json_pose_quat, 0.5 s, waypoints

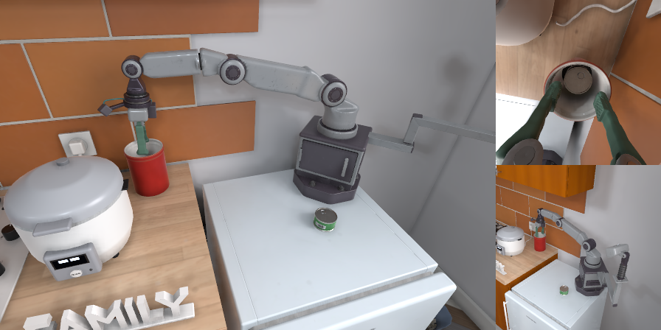R 372 -473 218, 5 -6 -100, -73 -69 1, 56. Camera 853 119 627, -74 -38 -56, -47 88 2
{"arm": {"position": [0.372, -0.473, 0.218], "rotation": [0.020, 0.917, -0.396, 0.036], "gripper": 0.056}}

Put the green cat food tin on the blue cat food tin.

{"arm": {"position": [0.361, -0.443, 0.249], "rotation": [0.026, 0.911, -0.408, 0.055]}}
